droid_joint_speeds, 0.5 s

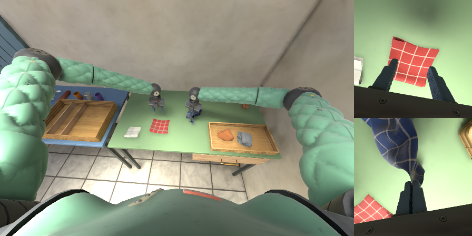R joints 71 37 -98 98 71 -73 96, 740 -120 937, 0 0 -100, -51 -86 0, 2. L joints 90 32 -124 95 86 -56 61, 769 151 944, 0 0 -100, -5 -100 0, 55. Torso joints 915. Base. Head 0 52. Camera 143 0 1666, 61 0 -80, 0 -100 0

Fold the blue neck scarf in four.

[-0.08, 0.03, -0.11, 0.13, -0.14, 0.09, -0.17, 1.00, 0.00, 0.00, 0.00, 0.00, 0.00, 0.00, 0.00, 0.50, 0.000, 0.000, 0.000, 0.000, 0.00, 0.00]
